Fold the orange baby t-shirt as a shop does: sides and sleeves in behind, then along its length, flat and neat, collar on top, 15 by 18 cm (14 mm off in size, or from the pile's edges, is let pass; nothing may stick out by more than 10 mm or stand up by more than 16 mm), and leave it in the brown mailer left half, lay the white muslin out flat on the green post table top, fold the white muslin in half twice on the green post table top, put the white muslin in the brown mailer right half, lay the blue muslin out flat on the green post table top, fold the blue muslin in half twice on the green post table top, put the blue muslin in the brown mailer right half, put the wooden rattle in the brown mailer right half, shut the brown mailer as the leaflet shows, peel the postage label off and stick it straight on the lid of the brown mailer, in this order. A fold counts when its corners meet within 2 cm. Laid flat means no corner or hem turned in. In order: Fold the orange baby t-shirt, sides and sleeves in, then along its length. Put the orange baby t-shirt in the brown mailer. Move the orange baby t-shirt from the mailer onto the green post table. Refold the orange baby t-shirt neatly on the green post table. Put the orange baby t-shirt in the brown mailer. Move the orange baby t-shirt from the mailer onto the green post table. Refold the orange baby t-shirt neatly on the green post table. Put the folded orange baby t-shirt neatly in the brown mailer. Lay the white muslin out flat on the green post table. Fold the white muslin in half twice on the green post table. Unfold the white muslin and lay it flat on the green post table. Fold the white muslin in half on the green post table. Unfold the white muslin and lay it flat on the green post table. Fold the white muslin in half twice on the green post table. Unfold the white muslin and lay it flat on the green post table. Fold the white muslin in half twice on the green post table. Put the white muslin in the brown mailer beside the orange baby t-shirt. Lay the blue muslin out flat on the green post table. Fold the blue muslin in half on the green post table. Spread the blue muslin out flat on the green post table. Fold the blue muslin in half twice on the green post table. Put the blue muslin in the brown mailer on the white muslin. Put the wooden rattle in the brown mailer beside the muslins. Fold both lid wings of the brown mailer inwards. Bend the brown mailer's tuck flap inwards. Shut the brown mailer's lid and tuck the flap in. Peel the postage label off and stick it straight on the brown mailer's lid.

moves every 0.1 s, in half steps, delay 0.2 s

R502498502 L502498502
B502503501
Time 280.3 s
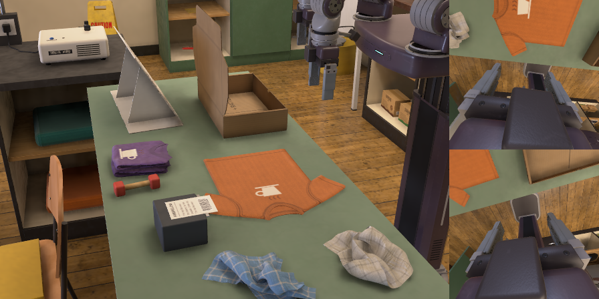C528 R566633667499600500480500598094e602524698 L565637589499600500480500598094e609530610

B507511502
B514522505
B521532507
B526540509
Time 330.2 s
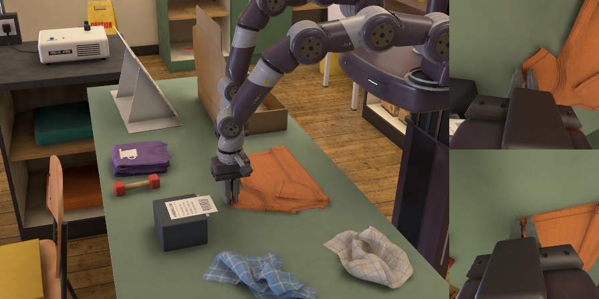C528 R506706622499600500596501528012e533585632 L505705562500600500596500528012e552597565

hold
hold
R504502501498500500495 L506504501500500500495
hold
R504504501
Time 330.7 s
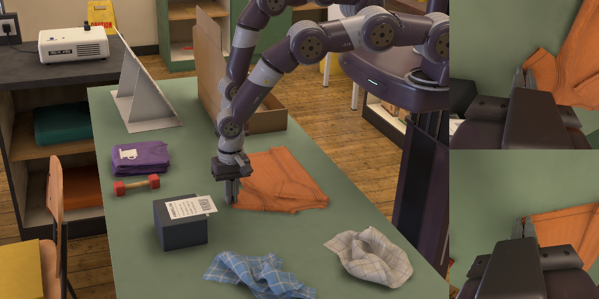C528 R507706622499600500596501528003e533585633 L505705562499600500596501527002e552596565

hold
L506502501
hold
L506504501
hold
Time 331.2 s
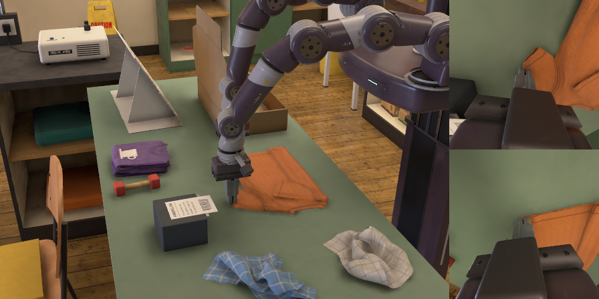C528 R507706622499600499596501528003e534585633 L505705562499600500596501527002e552596565

hold
R504502501 L504502501
R504500501 L504500501
R504498501
L504498501
hold
R502496500 L502498500
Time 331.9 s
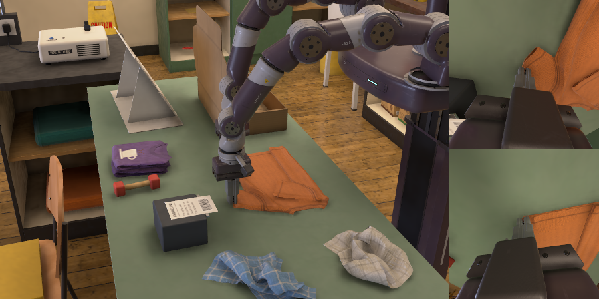C528 R507706622499600499596501528003e534584633 L505705562500600500596500527002e552596565

hold
hold
hold
hold
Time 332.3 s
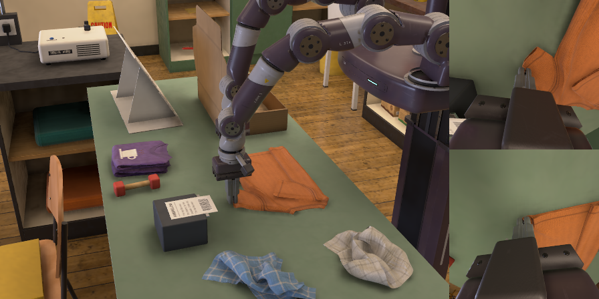C528 R507705622499600499596501528003e534584633 L506705562500600500596500527002e552596565

hold
R502496502 L504490501
R504494501 L507482503498498502500
R504490501498500502500 L509474502499500504500
R504488499499500504500 L511468502499500504500
R504488499499500504500 L511464502501500504500
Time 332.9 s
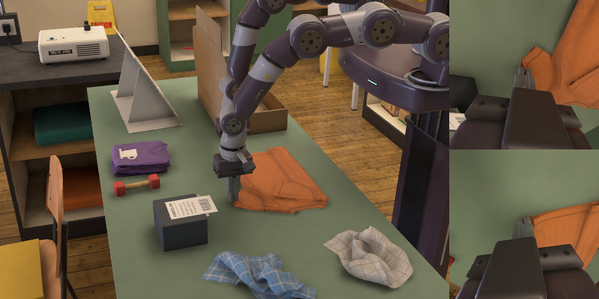C528 R507704622499600499596502528003e534583633 L506702562498600499596502528002e552591566

R504488501499500504500 L513462504501500504500
R504488501497500507500 L517464505499500506500
R506488501496500509500 L520466506500500508500
R506488501496500511500 L524468508500500510500
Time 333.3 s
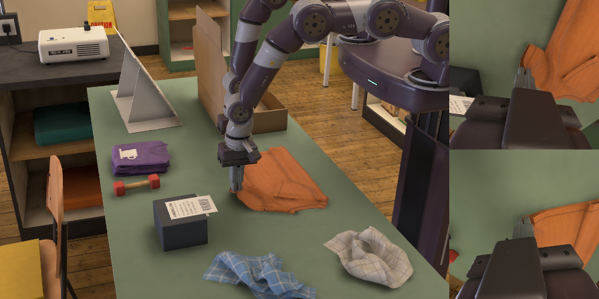C528 R508702622495600497596506528003e535580633 L509694563493600499596507528002e554581566

R509488502496500509500 L530470509500500510500
R509490502496500509500 L532474508500500510500
R507492503496500511500 L532478508500500510500
R506492501494500513500 L532482508498500513500
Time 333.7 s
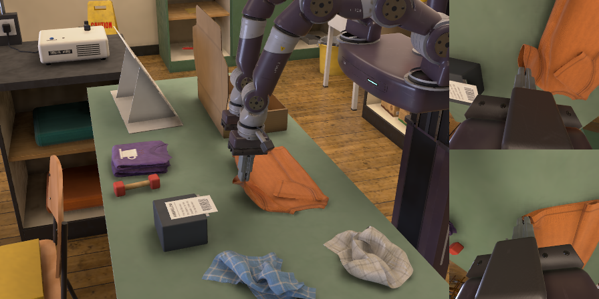C528 R509700622487599494595514527003e536577634 L515688565485599499595515528002e558570567

R509494502492500514500 L532484508499500514500
R511496502492498514500 L530488509501500514500
R508496500494500513500 L528490509500500512500
R509496502496500511500 L528492509498500513500
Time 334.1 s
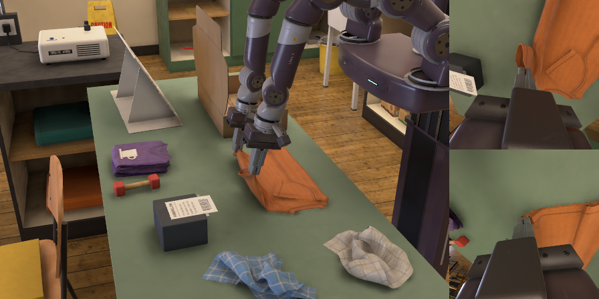C528 R511699623477597490593525527003e539575635 L521684566475597499593524528002e562564568

R509496502494500513500 L532494510499500514500
R507496505495500515500 L534494510501500514500
R508498511498500513500 L530496509500500512500
R505498507498502511500 L527500511502502510500
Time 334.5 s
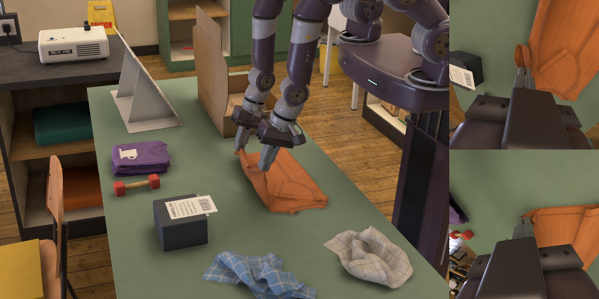C528 R512698623468594486590535526003e540576635 L528683569465594499590534528002e565562570

R508498499495500507500 L522500510501502508500
R509498496493498507500 L527502505500500508500
R510500500494500509500 L534504506500498510500
R511500502494500511500 L538504509500500512500
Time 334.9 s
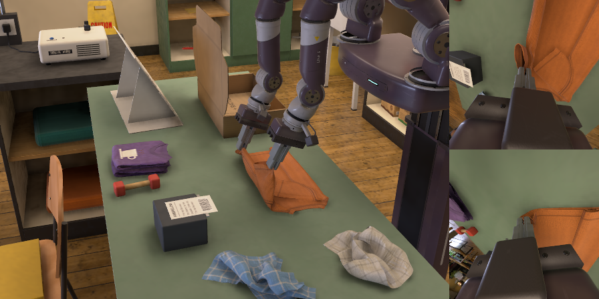C528 R513698624462591483588541524003e541577635 L533683570459591500587540527002e566563571

R511500502496500511500 L538506509500500512500
R509500502496500511500 L536510509502500512500
R509502502498500509500 L534514510501500508500
R509504502497500505500 L534516510501502506500
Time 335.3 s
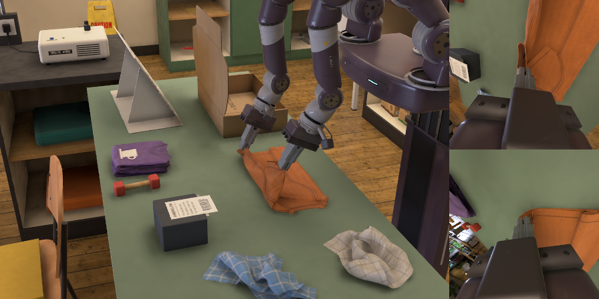C528 R515698624454587480584549523003e541579635 L541685572451587500583547528002e566566573

R511504502499500504500 L536520509503502504500
R509504502499500504500 L532524508503500504500
R508506500 L528526507501500504500
R506506501498500502500 L522530506501500504500
